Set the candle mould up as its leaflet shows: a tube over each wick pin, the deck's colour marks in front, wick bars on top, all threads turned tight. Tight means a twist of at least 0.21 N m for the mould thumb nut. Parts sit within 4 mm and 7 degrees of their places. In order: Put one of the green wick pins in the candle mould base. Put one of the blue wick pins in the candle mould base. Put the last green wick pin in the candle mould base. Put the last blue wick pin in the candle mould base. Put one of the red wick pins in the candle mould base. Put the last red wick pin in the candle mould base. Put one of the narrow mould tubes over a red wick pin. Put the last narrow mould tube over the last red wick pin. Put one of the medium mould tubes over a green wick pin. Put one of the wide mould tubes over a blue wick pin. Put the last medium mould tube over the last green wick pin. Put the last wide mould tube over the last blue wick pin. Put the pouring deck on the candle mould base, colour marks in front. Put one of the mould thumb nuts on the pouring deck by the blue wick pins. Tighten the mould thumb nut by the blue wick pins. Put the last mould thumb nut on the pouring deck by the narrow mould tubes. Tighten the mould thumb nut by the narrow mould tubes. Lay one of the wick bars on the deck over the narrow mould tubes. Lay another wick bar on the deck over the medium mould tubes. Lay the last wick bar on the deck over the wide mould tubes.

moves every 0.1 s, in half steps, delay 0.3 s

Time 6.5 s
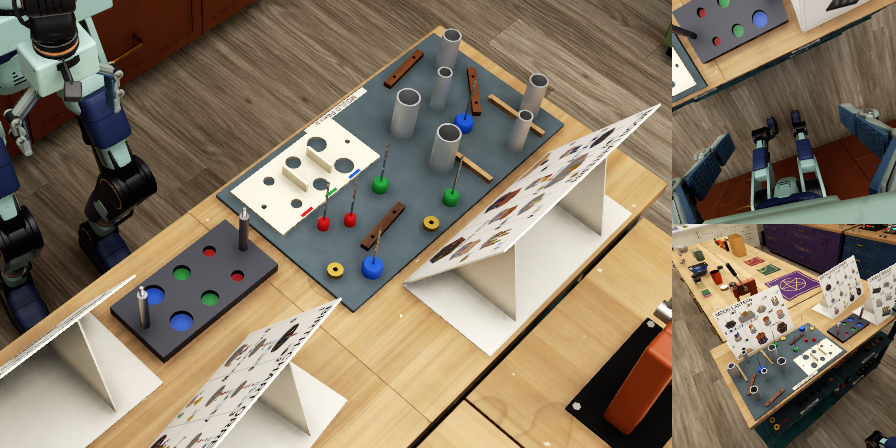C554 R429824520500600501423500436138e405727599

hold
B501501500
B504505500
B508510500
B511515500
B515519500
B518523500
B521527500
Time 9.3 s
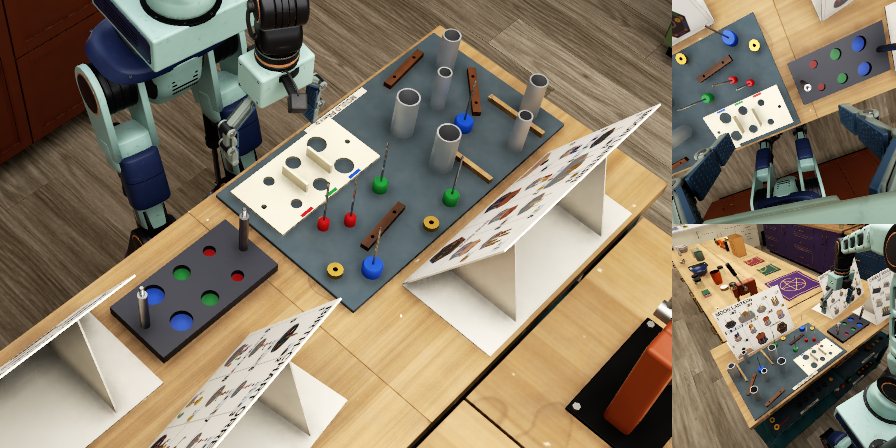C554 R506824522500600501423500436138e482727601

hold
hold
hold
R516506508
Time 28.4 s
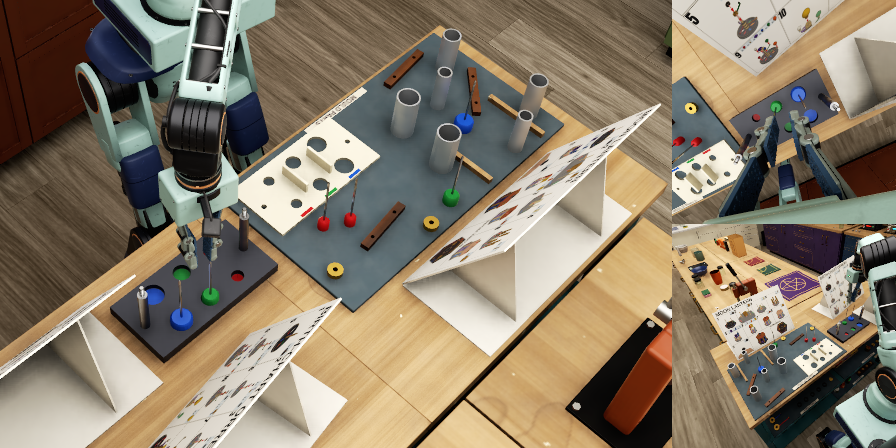C554 R486838481500600499416499446019e488746566

R588504557502500500500e537486541
R590504555
R587504552
R586504554
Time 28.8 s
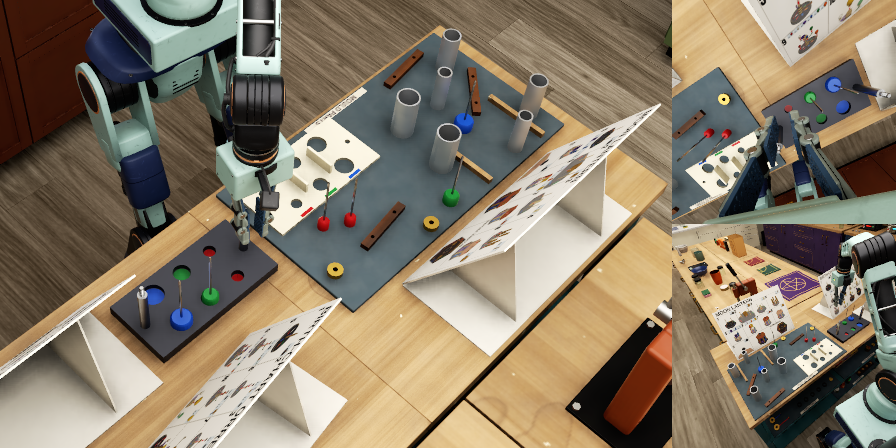C554 R505838493500600500416499446019e495742576

R588504557
R590504557
R587502552
R588502555
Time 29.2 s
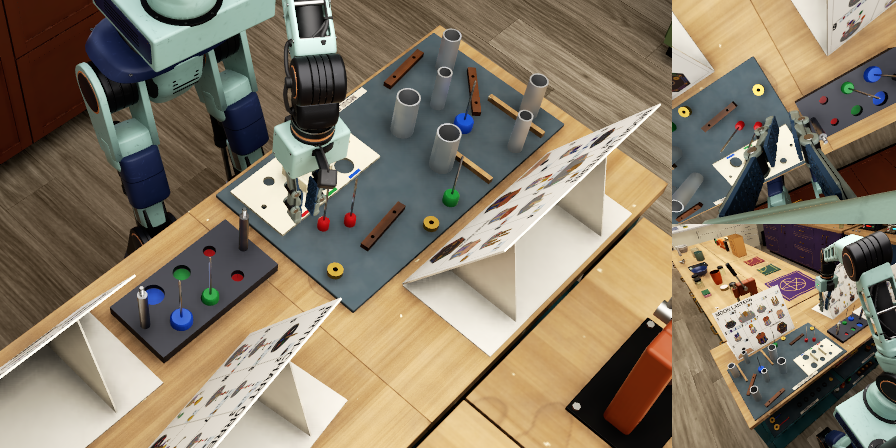C554 R525839505499600500416499446019e500740584

R586504554
R590506557
R586504554e533512525
R585504552502500498500e535514523
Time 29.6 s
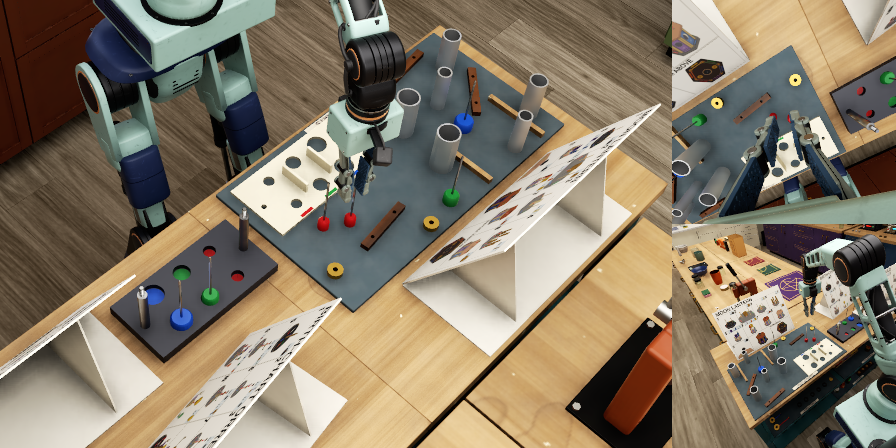C554 R544839517499600500416499446019e506740590

R588504555
R588504555
R588504557
R581504550
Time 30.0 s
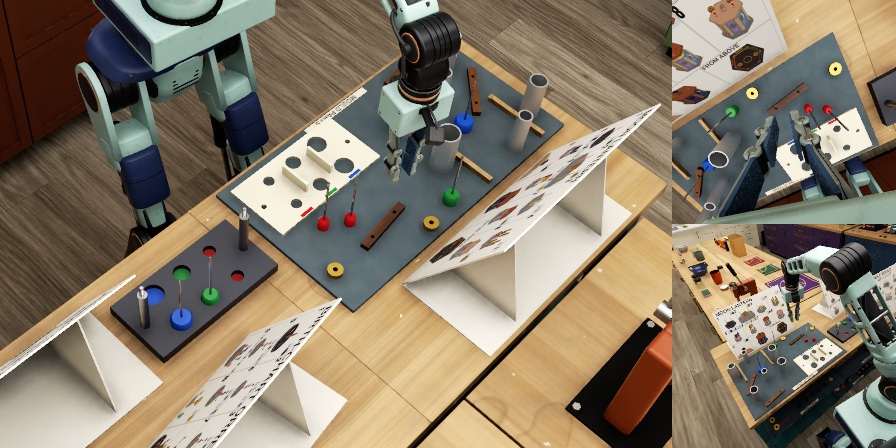C554 R563840529499600500416500446019e513743595

R573504546
R559504538
R541502527
R520500515
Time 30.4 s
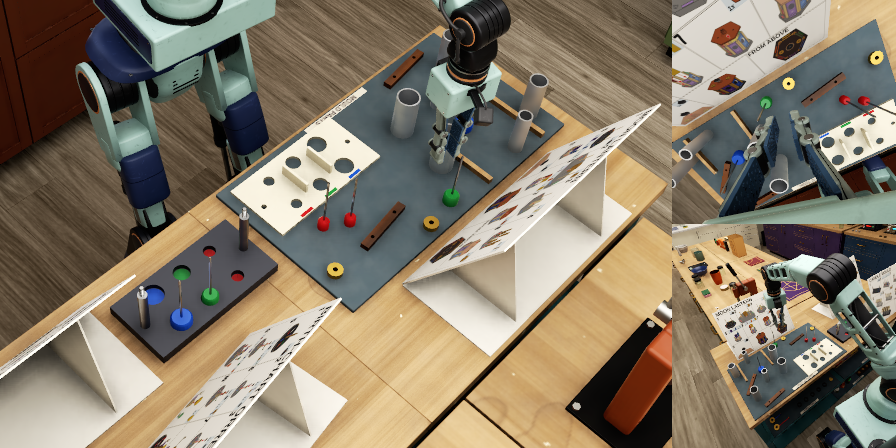C554 R580841540499600500416499446019e521748599

R508500504
hold
hold
R498518498
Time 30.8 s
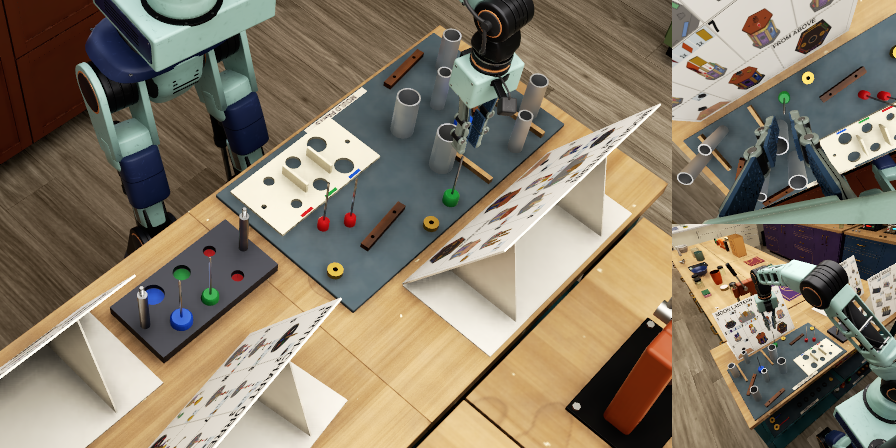C554 R586841544499600500416500446019e523750600

R496540496
R496558496
R500562498
R500554500
